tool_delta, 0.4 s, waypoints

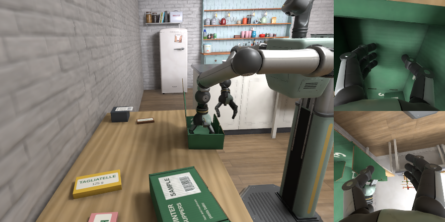R 357 474 1223, -10 73 -67, 99 -1 -15, 72, tips 0 -46 145, 23 44 147, 0 44 146, -23 44 146. L 171 520 1005, 1 100 0, -100 1 5, 58, tips 0 39 145, 23 -37 147, 0 -37 147, -23 -36 147. Base. Camera 541, -1 34 94, 100 3 0

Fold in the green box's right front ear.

R499502515502497504501t500500500i500500500m500500500r500500500 L501500509499500500501t500503500i500497500m500502500r500499500 B500500500
